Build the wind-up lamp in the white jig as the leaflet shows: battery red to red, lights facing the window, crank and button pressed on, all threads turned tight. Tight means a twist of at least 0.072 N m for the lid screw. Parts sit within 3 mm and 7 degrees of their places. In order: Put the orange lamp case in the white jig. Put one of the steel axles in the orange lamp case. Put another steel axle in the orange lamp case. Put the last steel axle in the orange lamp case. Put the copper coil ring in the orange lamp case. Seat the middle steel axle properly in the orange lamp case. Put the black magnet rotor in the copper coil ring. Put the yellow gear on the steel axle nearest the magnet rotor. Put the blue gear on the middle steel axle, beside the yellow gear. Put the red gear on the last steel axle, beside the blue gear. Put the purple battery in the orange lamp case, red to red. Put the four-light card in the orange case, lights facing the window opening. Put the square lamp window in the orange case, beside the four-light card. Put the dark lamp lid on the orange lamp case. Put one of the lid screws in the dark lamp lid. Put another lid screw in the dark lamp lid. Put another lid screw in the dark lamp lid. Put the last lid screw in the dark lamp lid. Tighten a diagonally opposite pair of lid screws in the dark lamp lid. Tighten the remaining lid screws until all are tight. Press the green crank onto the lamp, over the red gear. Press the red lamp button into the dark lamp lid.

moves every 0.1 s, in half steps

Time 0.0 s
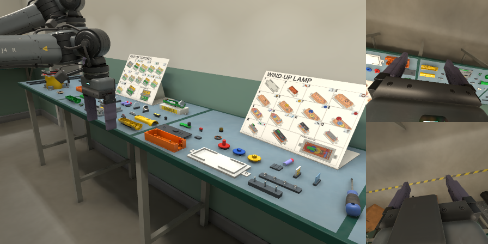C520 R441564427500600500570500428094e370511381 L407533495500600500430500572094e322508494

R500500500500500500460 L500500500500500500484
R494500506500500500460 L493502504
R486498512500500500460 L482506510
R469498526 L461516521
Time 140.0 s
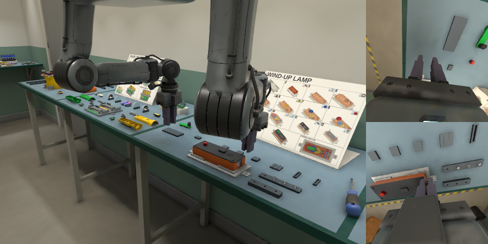C520 R550593446500600500569500428008e516533362 L487591501500600500571500570023e422531441

R426498574500500500500
R427498576
R429500575
R430502572
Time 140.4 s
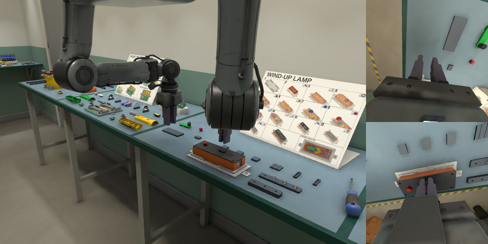C520 R535593461500600500569500428008e520533373 L487591501500600500571500570023e422531441

R435502565
R445502557
R463504541
R477504521
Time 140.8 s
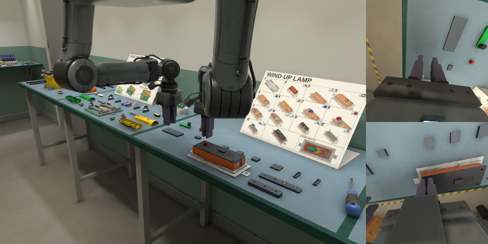C520 R522593474500600500569500428008e520532385 L487591501500600500571500570023e422531441

R490510507
R496516502
R500512500
hold
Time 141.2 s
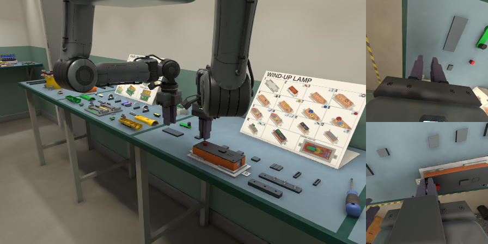C520 R520596476500600500569500428008e519532386 L487591501500600500571500570023e422531441

hold
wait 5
R501502497
R503504496
R501506497
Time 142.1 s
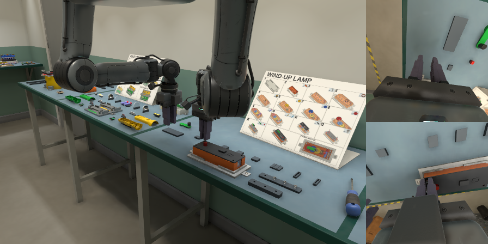C520 R520596476500600500569500428008e520532386 L487591501500600500571500570023e422531441

hold
R498504501
R500504500
R500504500
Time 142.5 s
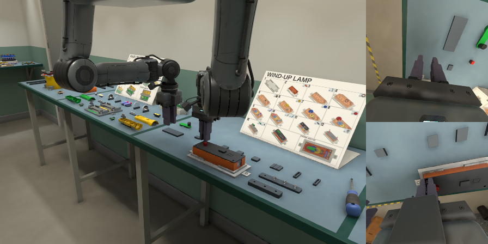C520 R520597475500600500569500428008e520532386 L487591501500600500571500570023e422531441

R500506500
hold
R500504500
R500506500
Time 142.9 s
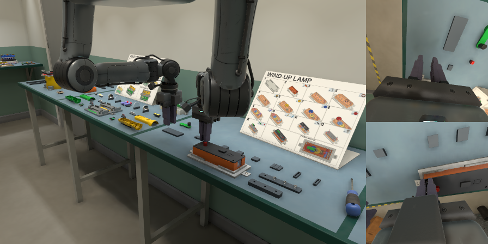C520 R520598476500600500569500428008e519532386 L487591501500600500571500570023e422531441

hold
hold
R500500500500500500510
R500500500500500500507
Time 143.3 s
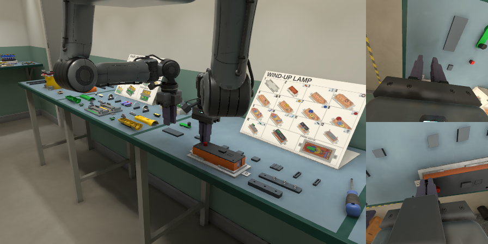C520 R520599475500600500569500428008e519532386 L487591501500600500571500570023e422531441

hold
hold
hold
hold
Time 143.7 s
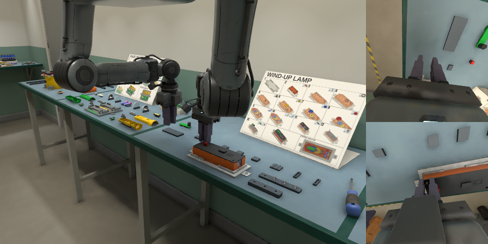C520 R520599475500600500569500428015e519532386 L487591501500600500571500570023e422531441

hold
hold
R500488500
R504478498500500500511
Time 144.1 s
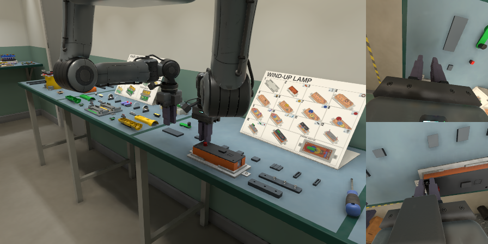C520 R520598476500600500569500428015e519532386 L487591501500600500571500570023e422531441

R513478486
R526484472
R547490452
R564494438
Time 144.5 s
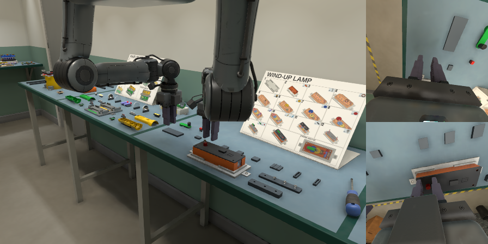C520 R526594469500600500569500428026e520533379 L487591501500600500571500570023e422531441

R568498432
R567500430
R567502430
R569502431
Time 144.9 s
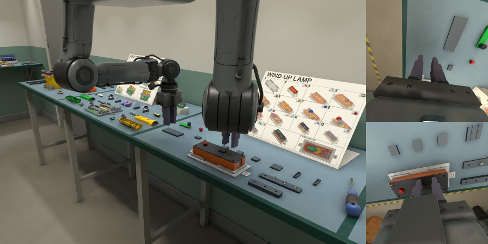C520 R541594454500600500569500428026e518533366 L487591501500600500571500570023e422531441

R568502432
R568504432
R568506432
R566510433
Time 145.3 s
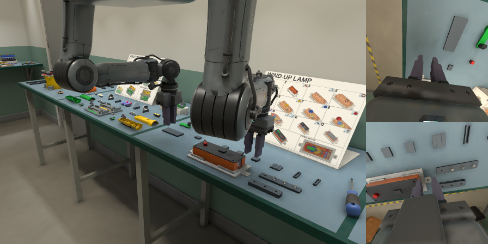C520 R557594438500600500569500428026e513532359 L487591501500600500571500570023e422531441

R560528438
R553544446
R537540464
R521524480
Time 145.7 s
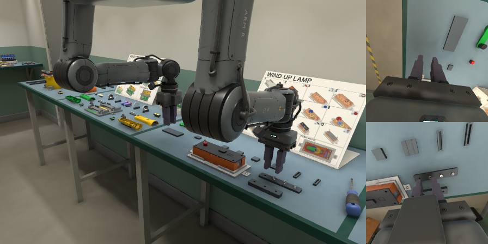C520 R567601427500600500569500428026e511532359 L487591501500600500571500570023e422531441

R507510492
R501504497
hold
R501500502
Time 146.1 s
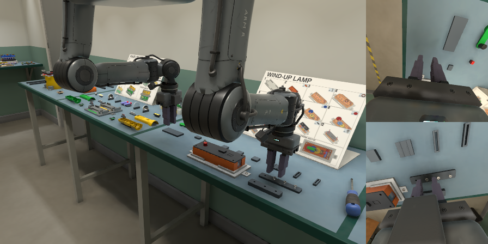C520 R569604425500600500569500428026e511532358 L487591501500600500571500570023e422531441

hold
hold
hold
R500510500
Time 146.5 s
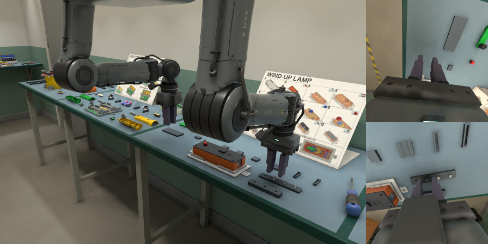C520 R569604426500600500569500428026e511532358 L487591501500600500571500570023e422531441

R503522501
R503522501e514502501
R501516502
R500510500
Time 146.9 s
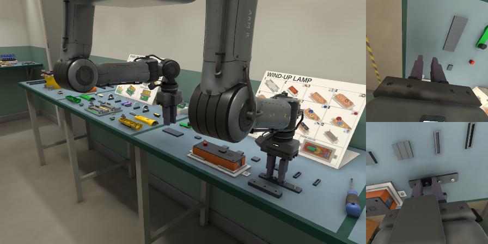C520 R570608426500600500569500428026e514532358 L487591501500600500571500570023e422531441

hold
R500500500
R502500499500500500474
hold
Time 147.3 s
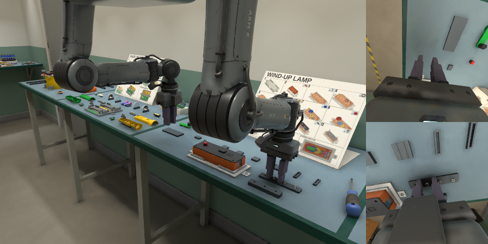C520 R570608426500600500569500428026e514532358 L487591501500600500571500570023e422531441

hold
hold
hold
hold
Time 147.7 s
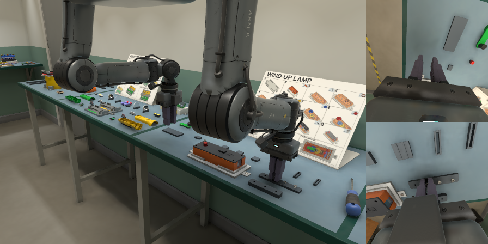C520 R570608426500600500569500428008e514532358 L487591501500600500571500570023e422531441

hold
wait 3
R500488500
R496478502
R487472509
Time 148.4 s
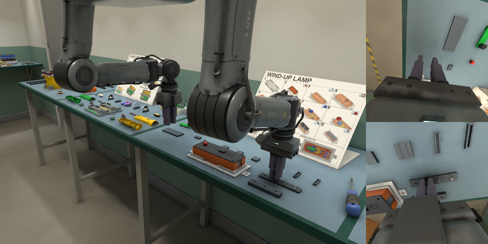C520 R569606426500600500569500428008e513532358 L487591501500600500571500570023e422531441

R472470520
R452458533
R435446544
R431456549
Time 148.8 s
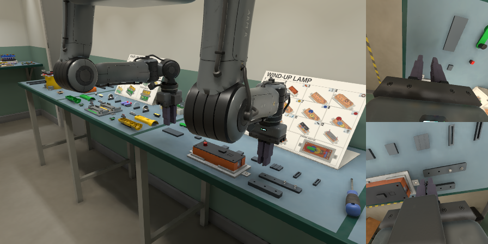C520 R559596433500600500569500428008e512532357 L487591501500600500571500570023e422531441

R432472551
R432486551
R431496549
R429500550
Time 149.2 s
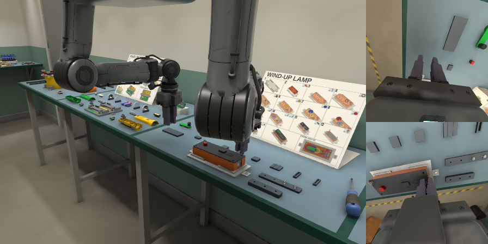C520 R544592444500600500569500428008e516532358 L487591501500600500571500570023e422531441

R430500552
R432500551
R431500549
R429500550
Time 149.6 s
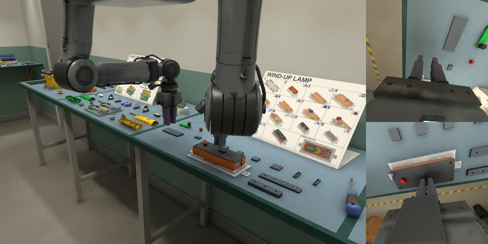C520 R530593454500600500569500428008e519533365 L487591501500600500571500570023e422531441

R431502549
R438502545
R446502538
R462502527
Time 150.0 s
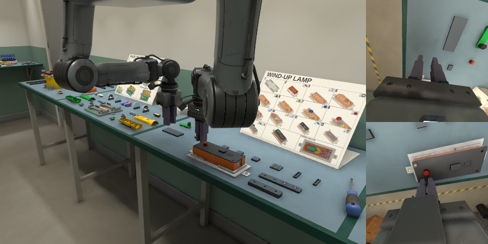C520 R516593464500600500569500428008e519533375 L487591501500600500571500570023e422531441

R479504516
R494512506
R498516501
hold
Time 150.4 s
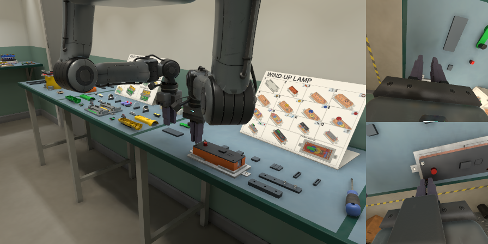C520 R512595467500600500569500428008e519533377 L487591501500600500571500570023e422531441

R500502500
hold
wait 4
R500502500
R500504500
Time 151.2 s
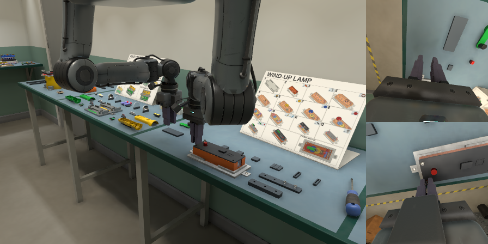C520 R512596467500600500569500428008e519533377 L487591501500600500571500570023e422531441

R500504500
R500504500
R500504500
R500504500
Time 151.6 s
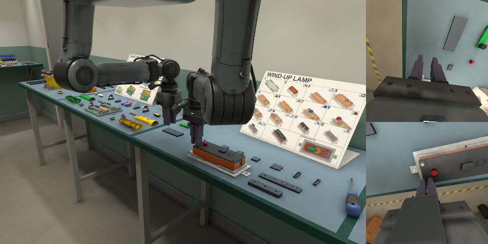C520 R512597467500600500569500428008e519533377 L487591501500600500571500570023e422531441

R500504500
R500504500
R498504501
R498504501
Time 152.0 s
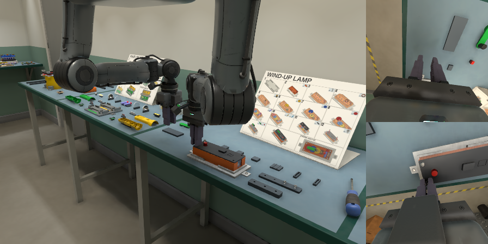C520 R511598467500600500569500428008e519533377 L487591501500600500571500570023e422531441

R500504500
R500508500
hold
R500500500
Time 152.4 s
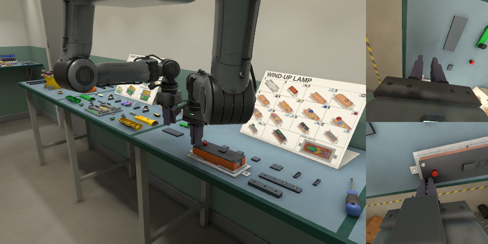C520 R511598467500600500569500428008e519533378 L487591501500600500571500570023e422531441

hold
hold
hold
hold
hold
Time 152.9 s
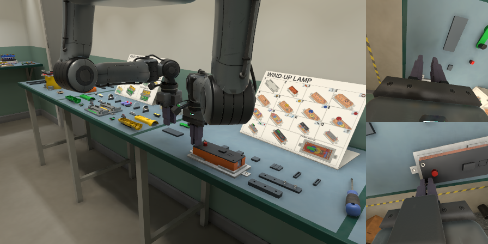C520 R511598467500600500569500428008e519533377 L487591501500600500571500570023e422531441

hold
R499502498
R499504498
R499506498
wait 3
R501504497
hold
R496504497
R497506499
R500506500
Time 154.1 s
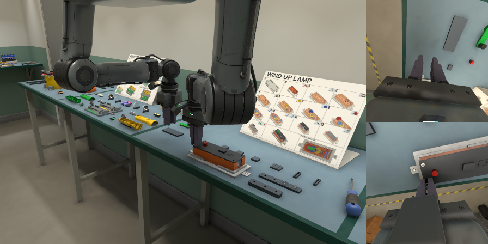C520 R511598467500600500569500428008e519533377 L487591501500600500571500570023e422531441

hold
R501504502
R503504501
R504504500
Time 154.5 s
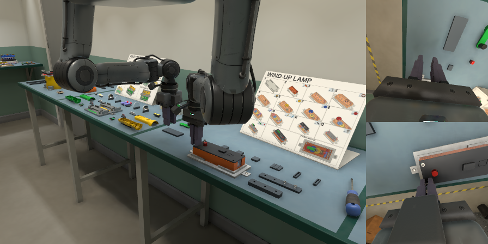C520 R511598467500600500569500428008e519533378 L487591501500600500571500570023e422531441

R504504498
R504504495
hold
R502506495
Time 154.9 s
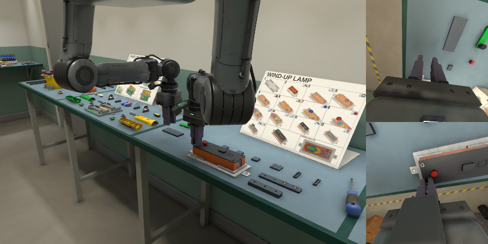C520 R512598467500600500570501428008e519533377 L487591501500600500571500570023e422531441

R499506494
R496506493
R495506496
R495506496
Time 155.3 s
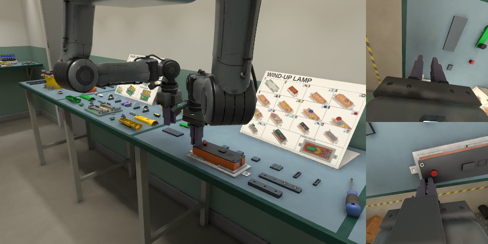C520 R511598467500600500569500428008e519533377 L487591501500600500571500570023e422531441

R494506497
R493504499
R492506502
R495506503
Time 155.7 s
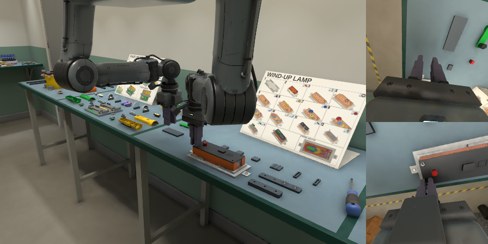C520 R511598467500600500569500428008e519533377 L487591501500600500571500570023e422531441

R497504504
hold
R499504503
R504504503
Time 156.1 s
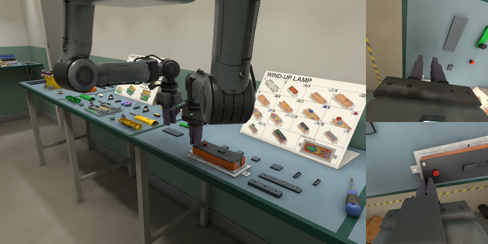C520 R511598467500600500569500428008e519533378 L487591501500600500571500570023e422531441

R506506503
R507504501
R507504496
R506506494
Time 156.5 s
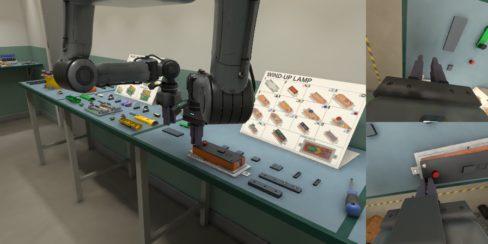C520 R512598468500600500569500428008e519533378 L487591501500600500571500570023e422531441

R505506493
R505506493
R504506491
R504506491
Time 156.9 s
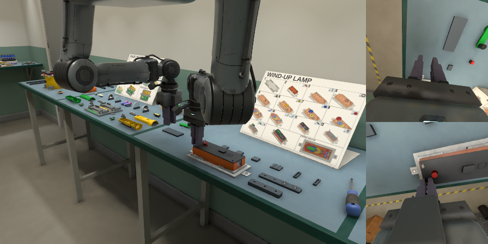C520 R512598467500600501570501428008e519533377 L487591501500600500571500570023e422531441

R501506490
hold
R497506495
R496506493
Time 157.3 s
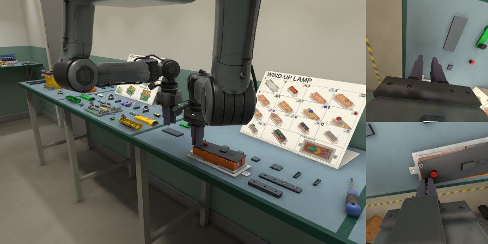C520 R512598467500600501569501428008e519533376 L487591501500600500571500570023e422531441

hold
R494506497
R494506497
R494506497
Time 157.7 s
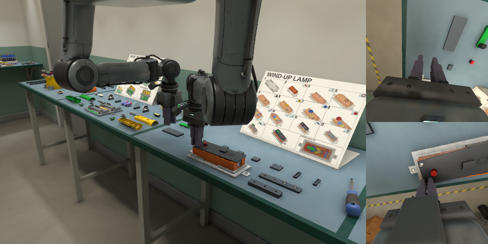C520 R512598466500600500569500428008e519533376 L487591501500600500571500570023e422531441

R492506498
R490506499
R490506499
R490506499
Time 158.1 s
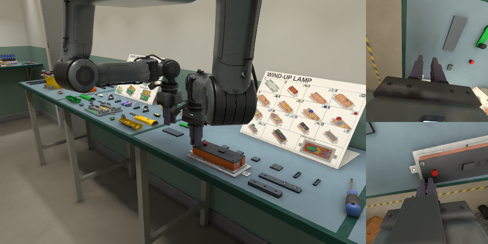C520 R511598467500600500569500428008e519533377 L487591501500600500571500570023e422531441

hold
hold
R493506499
hold
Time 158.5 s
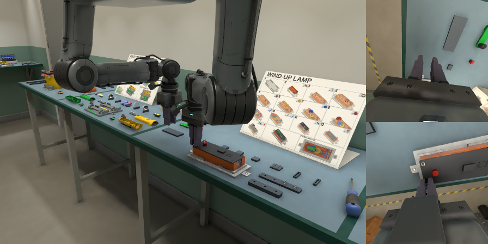C520 R511598467501600500569500428008e519533377 L487591501500600500571500570023e422531441

R493504499
R494504501
R495506503
R496506502
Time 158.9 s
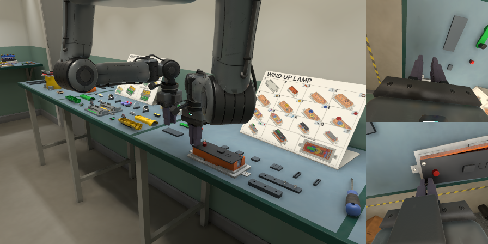C520 R510598467500600500569500428008e519533378 L487591501500600500571500570023e422531441

R499504503
R501504502
R505506502
R507504501
